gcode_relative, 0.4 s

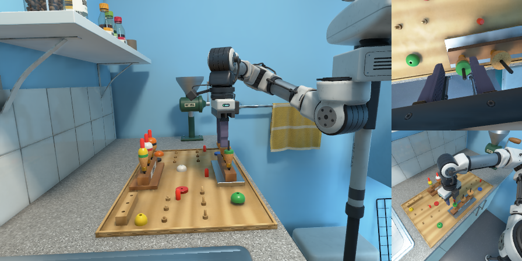R 568 85 135, 1 0 -100, 28 -96 0, 40. Base. Camera 494 776 299, 21 -96 -19, -98 -21 -3

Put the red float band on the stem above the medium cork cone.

G91 G1 X56.3 Y38.6 Z-41.2 A-0.1 B0.3 C9.1 S48.8
